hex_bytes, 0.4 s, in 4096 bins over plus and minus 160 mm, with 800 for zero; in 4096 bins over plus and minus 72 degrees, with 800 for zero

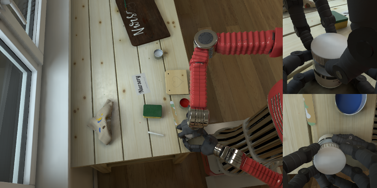R 186 1098 288, 0 100 0, 100 0 10, 28, tips 20 -21 146, 18 22 146, -18 23 146, -18 -23 146. L 188 1139 285, -76 38 53, 57 0 82, 41, tips 19 29 146, 18 -28 145, -18 -29 145, -18 31 146. Camera 1167, -3 91 41, 100 3 0

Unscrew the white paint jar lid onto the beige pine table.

8017FB7FD8057FD2B6E5B8028107F780D7E97F780D7E17F480D8207ED800800800800800800CC3800800800800800800800800800800800800
